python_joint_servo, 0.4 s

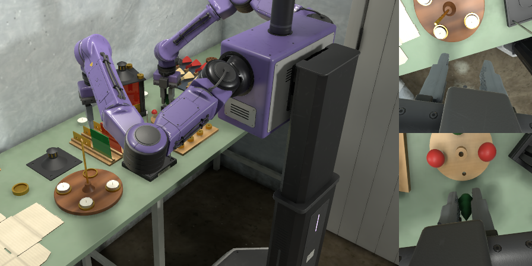R joints 105 1 41 74 -38 -60 -47, 540 -34 64, 0 -1 -100, 90 43 0, 20. L joints 122 107 74 129 -35 -138 50, 330 430 271, 0 0 -100, -43 -90 0, 46. Torso joints 799. Base. Camera -627 1095 986, 55 -62 -55, -74 -67 2
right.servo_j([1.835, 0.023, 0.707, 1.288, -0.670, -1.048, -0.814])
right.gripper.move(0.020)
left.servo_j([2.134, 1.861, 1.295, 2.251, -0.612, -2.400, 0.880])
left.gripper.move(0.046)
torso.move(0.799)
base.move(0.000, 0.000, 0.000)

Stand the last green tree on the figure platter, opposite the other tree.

right.servo_j([1.793, -0.034, 0.692, 1.247, -0.663, -1.015, -0.738])
right.gripper.move(0.010)
left.servo_j([2.135, 1.863, 1.293, 2.251, -0.615, -2.398, 0.877])
